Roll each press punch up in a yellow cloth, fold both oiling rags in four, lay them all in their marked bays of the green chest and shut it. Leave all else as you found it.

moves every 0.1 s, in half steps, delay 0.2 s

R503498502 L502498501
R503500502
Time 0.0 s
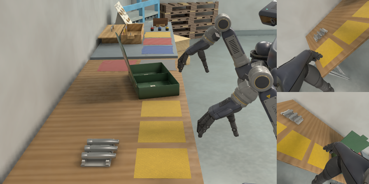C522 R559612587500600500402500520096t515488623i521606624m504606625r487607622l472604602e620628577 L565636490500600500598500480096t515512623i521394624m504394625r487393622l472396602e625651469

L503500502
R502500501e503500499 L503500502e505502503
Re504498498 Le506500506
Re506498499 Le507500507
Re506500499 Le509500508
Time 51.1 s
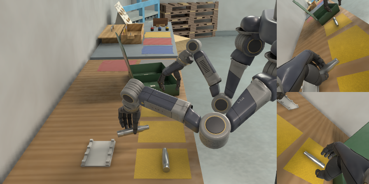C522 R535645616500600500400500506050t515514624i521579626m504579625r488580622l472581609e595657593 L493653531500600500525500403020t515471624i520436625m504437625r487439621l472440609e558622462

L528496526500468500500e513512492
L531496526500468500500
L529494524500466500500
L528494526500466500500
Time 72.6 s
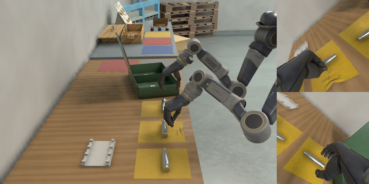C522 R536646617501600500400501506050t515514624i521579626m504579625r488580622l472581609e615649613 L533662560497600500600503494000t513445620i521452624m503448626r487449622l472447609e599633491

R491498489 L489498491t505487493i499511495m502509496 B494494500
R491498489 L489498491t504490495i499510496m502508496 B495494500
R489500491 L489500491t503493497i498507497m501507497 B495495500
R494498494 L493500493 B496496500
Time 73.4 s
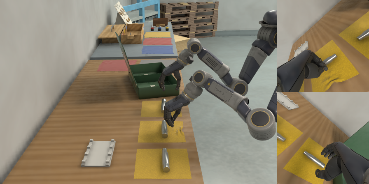C522 R536645617500600500400501506050t515514624i521579626m504579625r488580622l472581609e618647615 L533662560497600500600503494000t513445620i521452625m503448626r487449622l472447609e604632494

Lt504489495i498510496m501508496
L500500500t504486492i498511495m501509495
Lt504490495i498510496m502508496
Lt503495497i498507497m502506497
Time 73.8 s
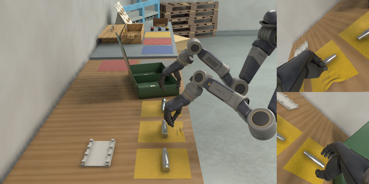C522 R536645617500600500400500506050t515514624i521579626m504579625r488580622l472581609e618647616 L533662560497600500600503494000t513445620i522452625m503449626r487449622l472447609e604632494

Lt503493497
Lt503491496i497509496m501507497
Lt503489494i497510495m501507496
Lt503492496i498508496m501507496
Li499509496
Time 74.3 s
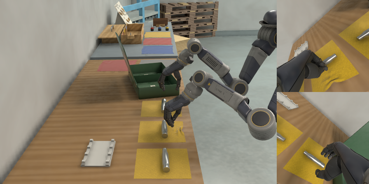C522 R536645617500600500400500506050t515514624i521579626m504579625r488580622l472581609e618647616 L533662560497600500600503494000t513445620i521452625m503448626r487449622l472447609e604632494

Lt503502500i500499500m501496499r500493500l500494500
Lt502515503i500494501m501493500l500493500
Lt500524506i500494501r500493500l500493500
Lt498533508r500497500
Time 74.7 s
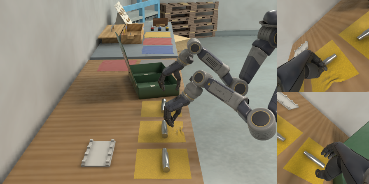C522 R536645617500600500400500506050t515514624i521579626m504579625r488580622l472581609e618647616 L533662560497600500600503494000t513444619i521451625m503446625r487446621l472444609e604632494

Lt497533509i500494501m501496501
Lt497534508
Lt497534508i500492502
Lt498534502i500490503
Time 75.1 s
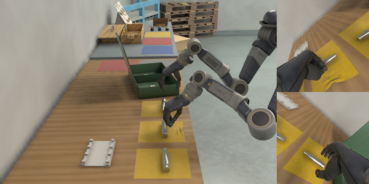C522 R536645617500600500400500506050t515514624i521579626m504579625r488580622l472581609e618647616 L533662560497600500600503494000t511451620i521455622m504445625r487441621l472439609e604632494

Lt496532496
Lt496531494
Lt496528491
hold
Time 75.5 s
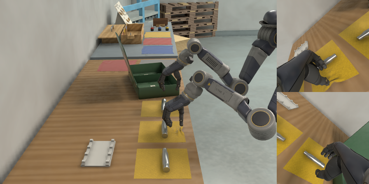C522 R536645617500600500400500506050t515514624i521579626m504579625r488580622l472581609e618647616 L533662560497600500600503494043t507500625i521443625m504442625r487441621l472439609e604632494

Lt499509496
hold
L504500501
L507500500
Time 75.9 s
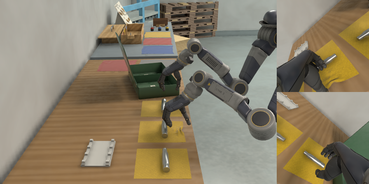C522 R536645617500600500400500506050t515514624i521579626m504579625r488580622l472581609e618647616 L533662560497600500600503494065t504522618i521442626m504442625r487441621l472439609e604632494

L510502499
L513504499
L514506500
L516508498
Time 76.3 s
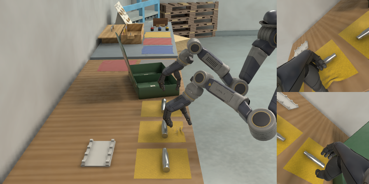C522 R536645617500600500400500506050t515514624i521579626m504579625r488580622l472581609e618647616 L535663559497600500600503494066t504522617i521442626m504442625r487441621l472439609e605633494

L517510497
L516510498
L513512499
L509514501
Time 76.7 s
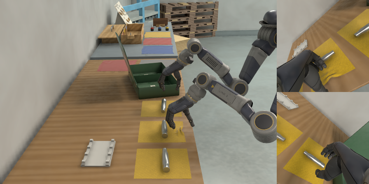C522 R536645617500600500400500506050t515514624i521579626m504579625r488580622l472581609e618647616 L538665559497600500600503494066t504522617i521442626m504442625r487441621l472439609e608635493

L506514502
L504510501
L503508499
L502508501
